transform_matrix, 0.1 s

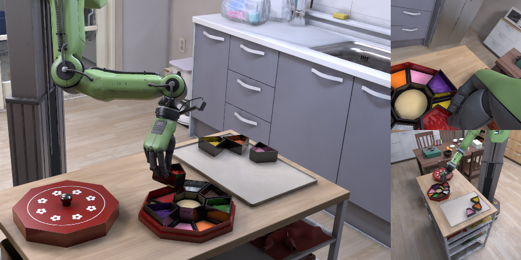R 398 -462 102, 11 4 -99, -39 -92 -8, 0, tips 15 39 124, 23 54 125, 6 54 125, -10 44 55. Base. Camera 560 -1768 788, -6 92 -39, 99 9 5
matrix: 0.913 -0.393 0.112 0.398 -0.400 -0.916 0.042 -0.462 0.086 -0.083 -0.993 0.102; gripper: 0.000; thumb: 0.015 0.039 0.124; index: 0.023 0.054 0.125; middle: 0.006 0.054 0.125; ring: -0.010 0.044 0.055
base: 0.000 0.000 0.000

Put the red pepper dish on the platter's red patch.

matrix: 0.905 -0.412 0.104 0.396 -0.417 -0.908 0.035 -0.464 0.080 -0.075 -0.994 0.103; thumb: 0.016 0.048 0.121; index: 0.023 0.051 0.124; middle: 0.006 0.050 0.123
